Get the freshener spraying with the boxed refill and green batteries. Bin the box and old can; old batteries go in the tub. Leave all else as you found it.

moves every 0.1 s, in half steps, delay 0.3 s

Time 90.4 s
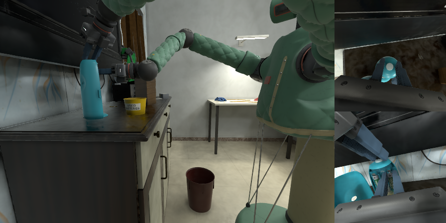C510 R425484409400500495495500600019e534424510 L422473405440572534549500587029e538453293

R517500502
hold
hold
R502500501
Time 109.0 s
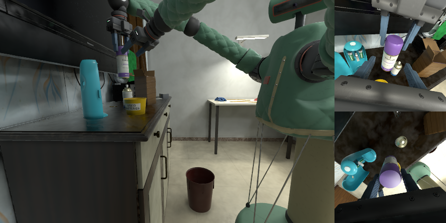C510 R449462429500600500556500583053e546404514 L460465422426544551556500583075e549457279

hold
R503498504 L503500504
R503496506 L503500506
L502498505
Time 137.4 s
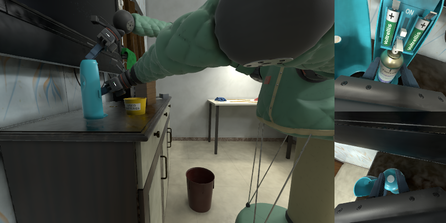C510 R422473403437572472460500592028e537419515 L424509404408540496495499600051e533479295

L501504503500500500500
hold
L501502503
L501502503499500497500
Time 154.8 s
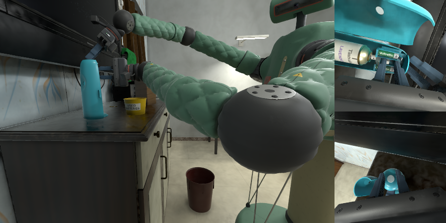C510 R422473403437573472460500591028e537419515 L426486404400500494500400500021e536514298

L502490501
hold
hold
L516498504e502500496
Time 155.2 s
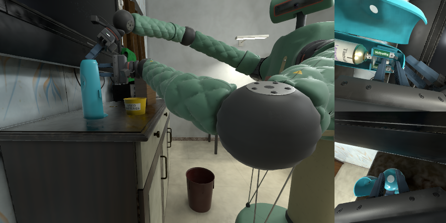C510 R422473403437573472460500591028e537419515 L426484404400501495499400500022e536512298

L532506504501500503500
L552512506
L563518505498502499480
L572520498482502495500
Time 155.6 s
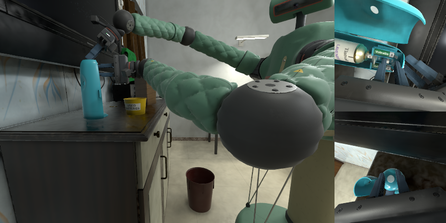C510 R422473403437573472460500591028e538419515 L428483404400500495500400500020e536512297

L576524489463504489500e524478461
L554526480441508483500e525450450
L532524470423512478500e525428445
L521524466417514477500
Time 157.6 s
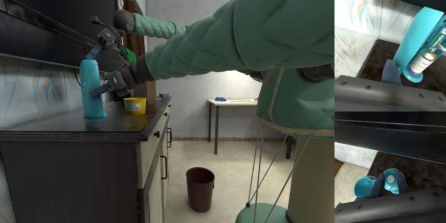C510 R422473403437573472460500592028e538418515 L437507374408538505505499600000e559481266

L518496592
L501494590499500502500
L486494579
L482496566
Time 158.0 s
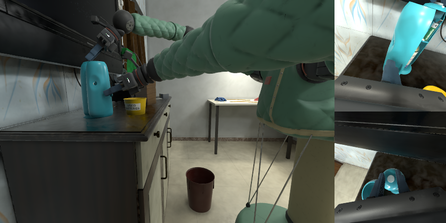C510 R421473404437572473461500592028e538419515 L444507388408538505505499600000e552481272

L481498551
L480496537
L481496526
L485496519
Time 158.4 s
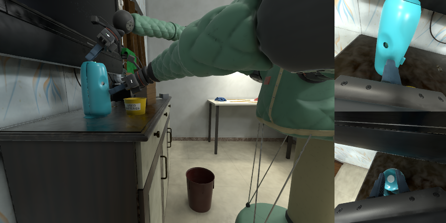C510 R421473404437573473461500592028e538418515 L441506403408538505505500600000e541482284

L488498514
L487498511e486496517
L487498511e489498517
hold
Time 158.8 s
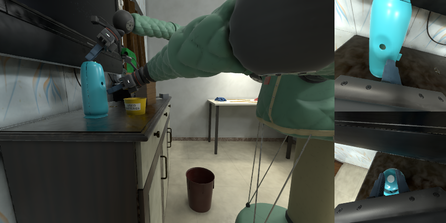C510 R421473404437573473460500592028e538418515 L437506409408538505505500600000e536482290

L498498504
L502498501
hold
R504526497 L504496502
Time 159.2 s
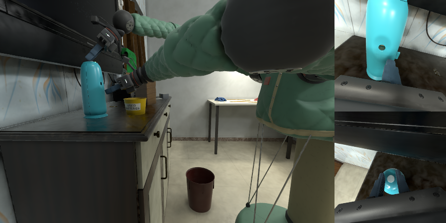C510 R421473404437573473460500592028e538419515 L434506411407538505505500600000e535481292

R504516497 L515492501
R501504498501498494500 L533484498500500500540
R501490498501498494500 L548476487499502497540
R502480501 L556472473498504495540
R504480502501498498500 L557470447498508492540
R505486503500498500472 L552468421498512487540
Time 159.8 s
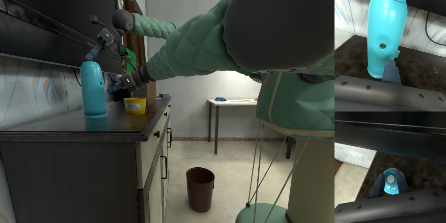C510 R421473403438574473460500592028e538419515 L437505411408538505505500600006e536481291

L549468406497514485540
R505500503 L549470399496514482524e589476417
R505508503 L546470400496514482500e591476425
R504510505 L545472401496514482500
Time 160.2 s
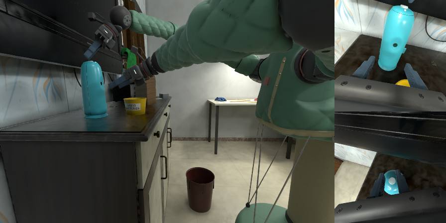C510 R421471403440575473459500591027e537419515 L448499399411544510511500599086e547477277

R504516505 L547476402496514482500
R503510504 L545468406497512485500
R503516504 L541476417497512485500
R501520503 L534478430496510486500
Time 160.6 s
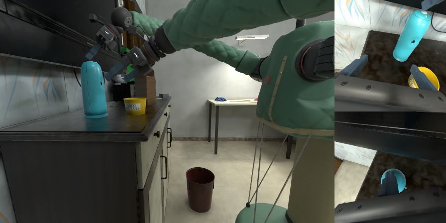C510 R421473403440575473459500591000e537419516 L459494376419555518522501598110e569472259

R501522503 L523484449497506489500
L516488467499504493500
L509494484
hold
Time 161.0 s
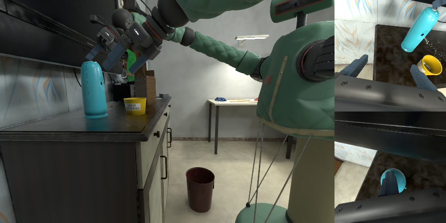C510 R421473403439574472459500591000e537420516 L467488359426564523530500595110e587471249

hold
hold
R502502501
R502484501502502496500
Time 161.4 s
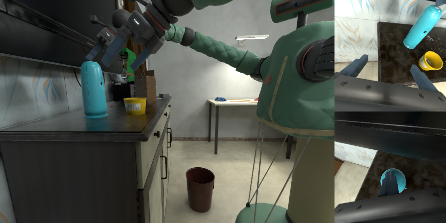C510 R421473403438574472459500591000e537420516 L470487352430567524532500595110e591472247

R504466502e497496476 L502496501
R509442505e503486481
R522426510e507484492
R533424518500502500535e510482503
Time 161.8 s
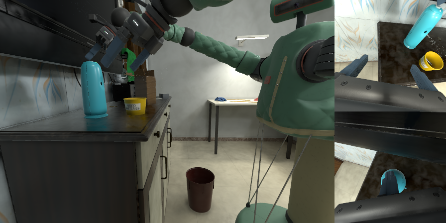C510 R421472403439575473459500591000e537420516 L469487352430567524532500595110e591472247

R543422535494512494500e517476514
R548432554488524484500e521476525
R551456574479538475500e521482537
R551478594471554466500e521488548
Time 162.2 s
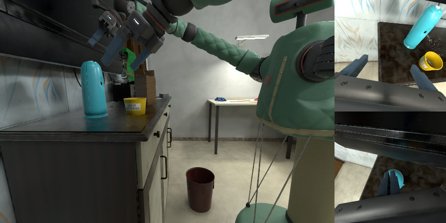C510 R426456406439575474461501592014e541413517 L470487352430567524532500595110e592472247

R552494601468562462500e522494551
R552498601470566463500e521494548
R552504601475568463500e523494545
R552508601476568464500e523494542
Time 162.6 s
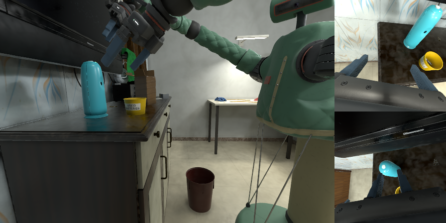C510 R436448423448582479496523597035e549406529 L469487352430567524532500595110e591472247

R552512601478570465500e525496541
R552514601482572467500e525496539
R552520604486574467500e525496537
R550524600489572471500e523496533
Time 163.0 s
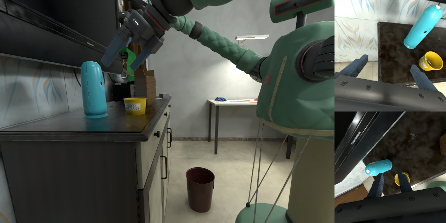C510 R447450445461591484550535579035e558402543 L469487352430567524532500595110e592472247

R552528601490574472500e524496531
R552530601493576471500e526496528
R550534600497576473500e522500526
R548536599500574475500e510524540
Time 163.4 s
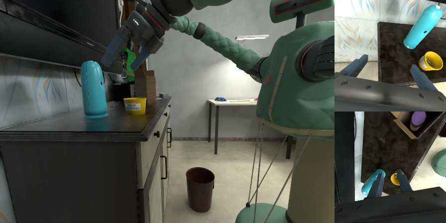C510 R458455466476597491590525535035e567399554 L469487352430567524532500595110e592472247

R545534589503564479500e502534542
R537532577502556483500e496544541
R529524555502542488500e492536527
R522518539503530490500
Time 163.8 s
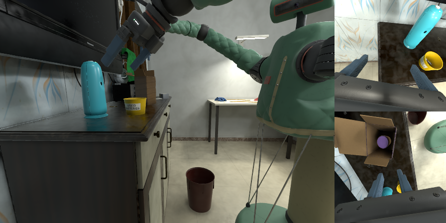C510 R469462487492600498598507480035e575399564 L470487352430567524532500595110e592472247

R512504520503516495500
R506498506
hold
hold
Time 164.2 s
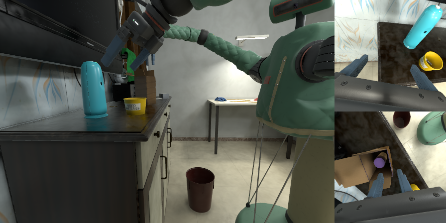C510 R474468498501600500588500453035e577405572 L469487352430567524532500595110e592472247

R502514505
R502530505499500502500
R503544504
R503552504e479522500
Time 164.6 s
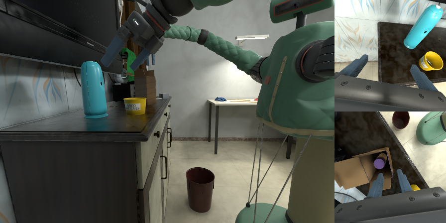C510 R474468498501600501588500452035e577405572 L469487352430567524532500595110e592472247

R503550504e478522499
R503544504499498502500e476538507
R503540504e473550512
R503538504e474542506
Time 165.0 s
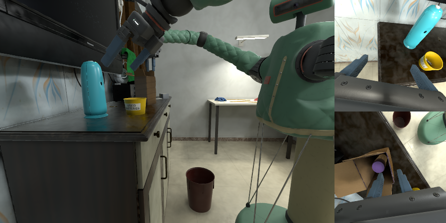C510 R474479499500600501588500452035e576408574 L469487352430567524532500595110e592472247

R504532502e478526499
R504528502e480518496
R504516502
hold
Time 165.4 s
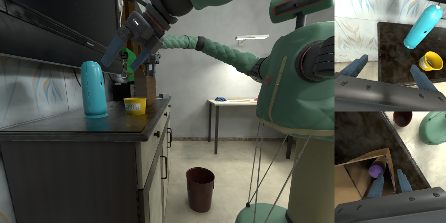C510 R474488499500600500588500453035e573415577 L469487352430567524532500595110e592472247

hold
R502496501498500499465
hold
hold
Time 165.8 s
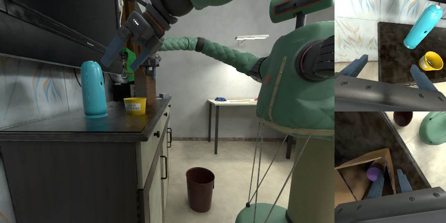C510 R474491499500600500588500453035e573417578 L469487352430567524532500595110e592472246

hold
hold
hold
hold
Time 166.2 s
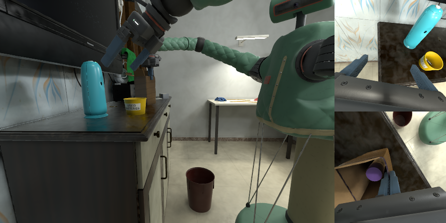C510 R474491499500600499588500453002e572417578 L469487352430567524532500595110e592472247

hold
R504480502
R504460502500502500500
R505440503e498482483
R509428505502502501500e502476483
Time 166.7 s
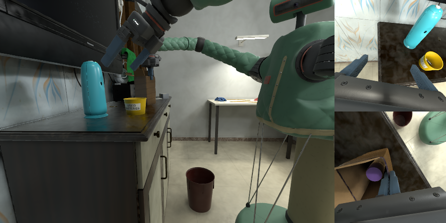C510 R474491499500600500588500453002e572417578 L469487352430567524532500595110e592472246

R521428516502510501500e514478496
R536436529502520501500e528482511
R555462546500528500500e542490528
R564484553499534502500e550498539
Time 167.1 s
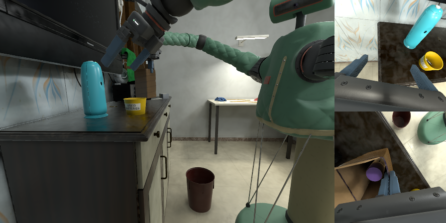C510 R475478499500600500587500451002e575413577 L469487352430567524532500595110e592472246

R569496556500536500500e550508546
R569498556500538500500e543534555
R566500554500536500500e544540554
R568502555500538500500e552528547
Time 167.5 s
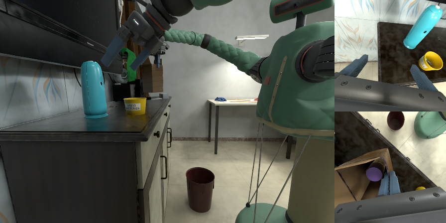C510 R485471508499600500576501435002e587410584 L469487352430567524532500595110e592472247

R569498554500536500500e554518539
R570496555500536500500e552538547
R569498556500536500500e546556550
R569500558500538500500e551548544
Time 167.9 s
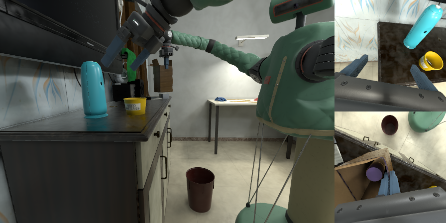C510 R499472519499600500555501416002e600416597 L469487352430567524532500595110e592472247

R568500555500538500500e557538538
R570500555500536500500e559538534
R570502555501536498500e560540533
R569508554501538498500
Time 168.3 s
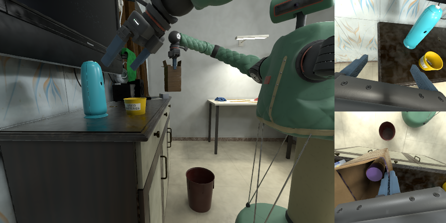C510 R516472533499600500525501403002e615426609 L469487352430567524532500595110e592472246

R569524554500536500500e552580538
R564542553500534500500
R555576546498530499500
R540600531500522500500
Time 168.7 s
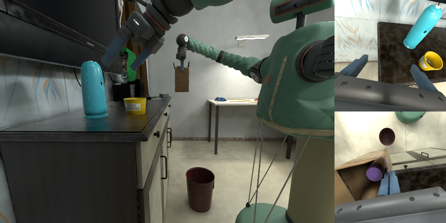C510 R531474545499600501497501400002e631437617 L470487352430567524532500595110e592472247

R523618517501512498500
R509620505e508536507
R503622499e500528504
R501622498e495520502
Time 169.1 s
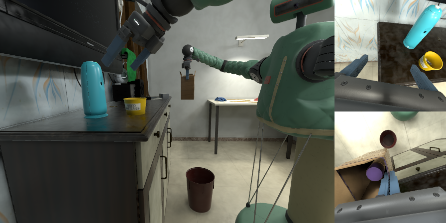C510 R542493553499600500477500403002e643457625 L470487353430567524532500595110e592472247

R503624499e493518501 Le493494501
R504620500e488514500
R504622500
R504622497
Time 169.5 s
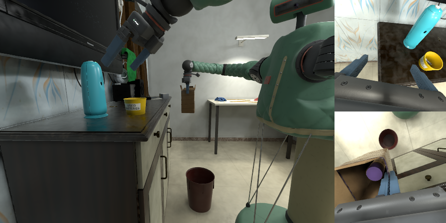C510 R542518554500600500477500403002e645465626 L469487353430567524532500595110e591472247

R507622495
R511624492e461500497
R517622489e455494496
R521622486e447494494
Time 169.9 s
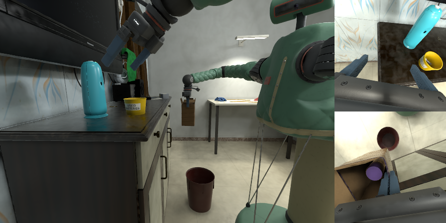C510 R542549553500600500477500403002e643470626 L469487353430567524532500595110e592472247

R525618484e438504489
R527616480e433508489
R534616475e426512485
R537616475e421516482
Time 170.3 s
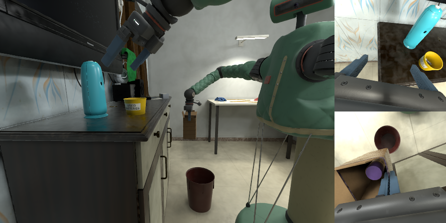C510 R546577551500600500477500403002e636471625 L469487352430567524532500595110e592471247

R537614475e419522481
R538616473e413534475
R539614474e419544474 Le491500504
R536606476
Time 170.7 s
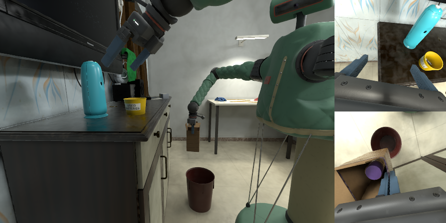C510 R553604546500600500477500403002e622474623 L469487352430567524532500595110e592471247

R530590478e454566479
R527578480e480576487
R521554486e502562496
R516540491e505552496
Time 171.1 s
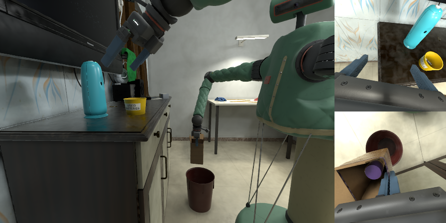C510 R560629540500600500477500403002e607483618 L469487352430567524532500595110e592471247

R509520496
hold
hold
hold
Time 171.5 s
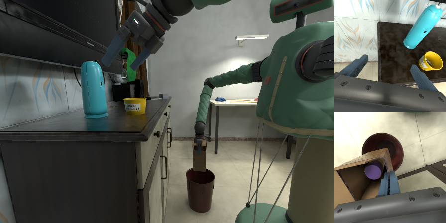C510 R565641537500600500477500403002e606497617 L470487352430567524532500595110e592471247

hold
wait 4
R499514502e497520496
R497534505e505540496
R497552510e507554492
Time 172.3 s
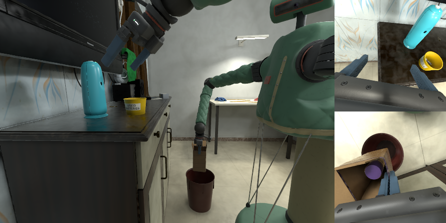C510 R564641537500600500477500403002e607498617 L469487352430567524532500595110e592471247

R498562508e508560490
R500572504e499564486
R501578503e482558479
R500582500e467550473
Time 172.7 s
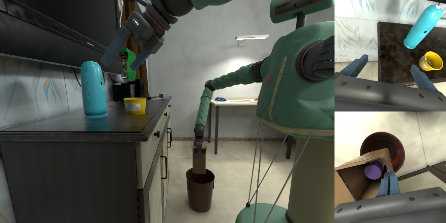C510 R564648538501600500477500403002e608505616 L469487352430567524532500595110e592471247

R500586500e463552468
R503584499e466556466
R503584499e469556465
R500584500e468556462
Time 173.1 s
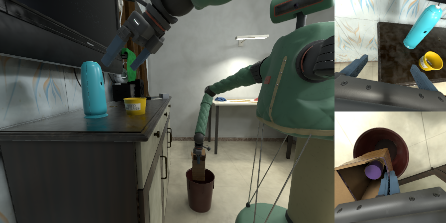C510 R563666539500600500477500403002e606518612 L469487352430567524532500595110e592471247

R500582500e471556461
R502570501e476550464
R502562501e482544467
R500556500e483542468
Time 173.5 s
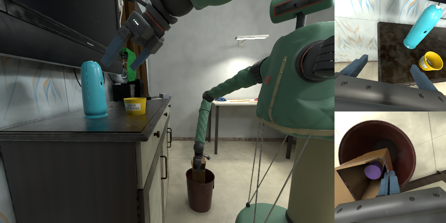C510 R564686539500600500477500403002e600530605 L469487352430567524532500595110e592471247

R502554501e483540468
R502554501e484540466
R500554500e485540465
R500556500e486542463
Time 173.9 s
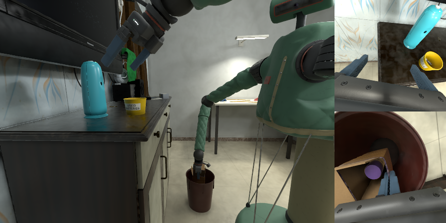C510 R563701539500600500477500403002e596540598 L469487352430567524532500595110e592471247

R500554500e488542464
R502546501e489536466
R502536501e490528472
R500528500e491524475
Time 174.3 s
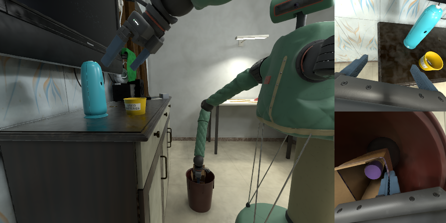C510 R563713539500600500477500403002e594548591 L469487352430567524532500595110e592471247

R501522498e493520480
R502520501e493518480
R502518501e493516480
R500512500e493512485
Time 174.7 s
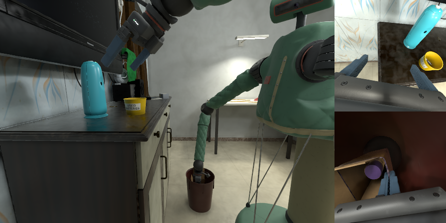C510 R563723539500600500477500403002e593555585 L469487352430567524532500595110e592471247

Re495506493
hold
hold
R502500501499500502520
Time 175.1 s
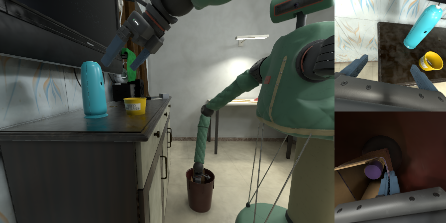C510 R563727539500600500477500403002e592558583 L469487352430567524532500595110e592471247

hold
R502500501500500500500
hold
hold
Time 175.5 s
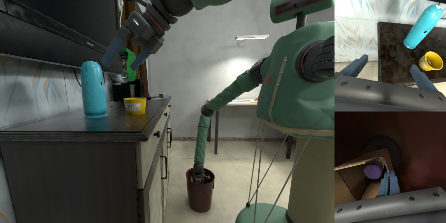C510 R563727539500600500477500403002e592558583 L469487352430567524532500595110e592471247

R500484500
R500470500
R502458501
R502452501e496468520
